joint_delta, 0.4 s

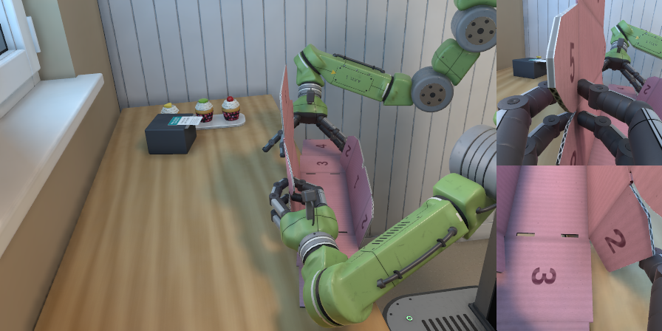R joints 22 -12 28 93 96 -135 54, 454 -164 829, 21 65 -73, 97 -21 9, 126, tips 19 -101 127, 18 57 151, -18 102 129, -18 -102 129. L joints 20 26 11 36 143 -138 39, 547 113 899, 5 -99 9, -100 -5 4, 0, tips 18 3 145, 18 -10 145, -18 -8 145, -18 5 145. Torso joints 679. Base. Camera 685 813 1326, -8 -88 -46, -99 12 -6

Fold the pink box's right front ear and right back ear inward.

R486468491548436577509500t500500500i501498500m500500500r500501500 L501498498501498506490500t499479487i500535477m500536474r500465475 B500500500
